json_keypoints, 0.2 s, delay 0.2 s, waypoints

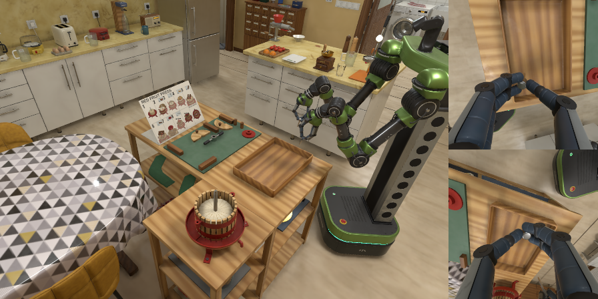R 567 -11 985, 9 9 -99, -96 26 -6, 2, tips 0 -8 144, 12 6 145, -12 15 146. L 577 203 998, 28 6 -96, 63 -76 13, 4, tips 0 12 144, 12 -8 146, -12 -9 146. Base. Camera 936 1481 1844, 4 -80 -60, -100 -7 2
{"right": {"points": [556.8, -21.5, 1104.0, 577.8, -13.7, 985.6, 556.6, -8.1, 984.2], "thumb": [0.0, -8.4, 144.4], "index": [11.5, 6.5, 145.4], "middle": [-11.5, 14.7, 146.2]}, "left": {"points": [543.9, 195.5, 1113.0, 585.0, 194.3, 999.7, 570.0, 212.2, 996.5], "thumb": [0.0, 12.2, 144.3], "index": [11.5, -8.0, 146.0], "middle": [-11.5, -8.8, 146.1]}, "base": [0.0, 0.0, 0.000]}

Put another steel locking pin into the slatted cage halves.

{"right": {"points": [556.1, -20.4, 1103.6, 575.7, -12.8, 985.0, 556.4, -7.7, 983.8], "thumb": [0.0, 1.9, 139.7], "index": [11.5, 3.4, 144.4], "middle": [-11.5, -0.2, 140.1]}, "left": {"points": [543.3, 196.4, 1114.0, 582.7, 196.1, 1000.2, 570.0, 211.3, 997.5], "thumb": [0.0, 0.4, 139.1], "index": [11.5, -0.3, 142.5], "middle": [-11.5, 2.3, 141.1]}, "base": [0.4, 111.1, -0.040]}
